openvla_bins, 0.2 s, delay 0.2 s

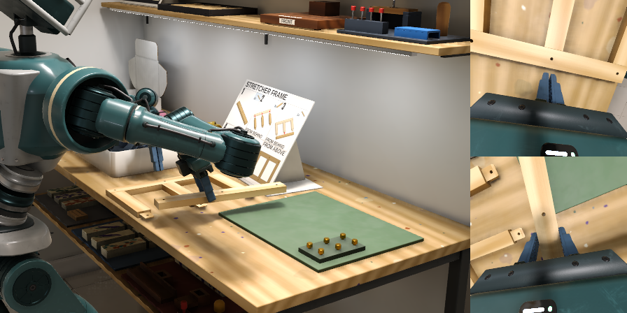R -72 96 1741, 31 87 39, 40 25 -88, 40. L -230 32 2029, 16 99 2, -85 15 -51, 2. Base. Camera 1445, 1 -96 -28

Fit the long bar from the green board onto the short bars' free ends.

119 139 137 128 123 126 51 128 128 128 128 128 128 14 128 128 128
